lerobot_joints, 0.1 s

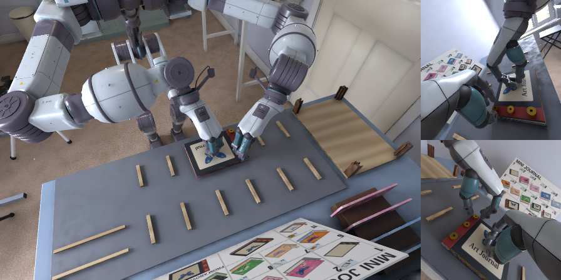R joints 112 27 -78 112 45 -90 74, 729 60 848, 0 0 -100, 100 10 0, 0, tips 21 49 152, 33 69 154, 8 68 153. L joints 103 53 -65 100 93 -55 -20, 792 154 861, 9 -15 -98, -49 85 -17, 21, tips 22 -37 153, 34 -79 154, 9 -79 154. Torso joints 292. Base. Camera 1129 -100 1449, -56 23 -80, 41 91 -3
{"right_j1.pos": 111.7, "right_j2.pos": 27.5, "right_j3.pos": -78.0, "right_j4.pos": 112.2, "right_j5.pos": 44.6, "right_j6.pos": -89.9, "right_j7.pos": 74.0, "right_grip.pos": 0, "right_thumb_x.pos": 21.2, "right_thumb_y.pos": 49.0, "right_thumb_z.pos": 151.8, "right_index_x.pos": 33.3, "right_index_y.pos": 68.8, "right_index_z.pos": 153.9, "right_middle_x.pos": 8.4, "right_middle_y.pos": 67.5, "right_middle_z.pos": 153.2, "left_j1.pos": 103.4, "left_j2.pos": 52.5, "left_j3.pos": -64.6, "left_j4.pos": 99.9, "left_j5.pos": 93.1, "left_j6.pos": -54.7, "left_j7.pos": -20.4, "left_grip.pos": 18, "left_thumb_x.pos": 21.6, "left_thumb_y.pos": -37.2, "left_thumb_z.pos": 153.3, "left_index_x.pos": 33.8, "left_index_y.pos": -78.9, "left_index_z.pos": 154.4, "left_middle_x.pos": 9.3, "left_middle_y.pos": -78.7, "left_middle_z.pos": 154.3, "t1.pos": 291.9, "forward.pos": 0.0, "left.pos": 0.0, "turn_left.pos": 0.0}

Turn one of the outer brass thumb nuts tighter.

{"right_j1.pos": 111.0, "right_j2.pos": 27.4, "right_j3.pos": -78.7, "right_j4.pos": 111.8, "right_j5.pos": 44.1, "right_j6.pos": -89.5, "right_j7.pos": 73.9, "right_grip.pos": 0, "right_thumb_x.pos": 22.3, "right_thumb_y.pos": 51.2, "right_thumb_z.pos": 151.4, "right_index_x.pos": 33.2, "right_index_y.pos": 68.2, "right_index_z.pos": 153.7, "right_middle_x.pos": 8.4, "right_middle_y.pos": 68.0, "right_middle_z.pos": 153.2, "left_j1.pos": 102.9, "left_j2.pos": 52.3, "left_j3.pos": -64.6, "left_j4.pos": 99.4, "left_j5.pos": 93.1, "left_j6.pos": -54.4, "left_j7.pos": -20.9, "left_grip.pos": 18, "left_thumb_x.pos": 21.5, "left_thumb_y.pos": -37.8, "left_thumb_z.pos": 153.3, "left_index_x.pos": 34.1, "left_index_y.pos": -78.5, "left_index_z.pos": 154.8, "left_middle_x.pos": 9.4, "left_middle_y.pos": -78.6, "left_middle_z.pos": 154.3, "t1.pos": 291.4, "forward.pos": 0.0, "left.pos": 0.0, "turn_left.pos": 0.0}
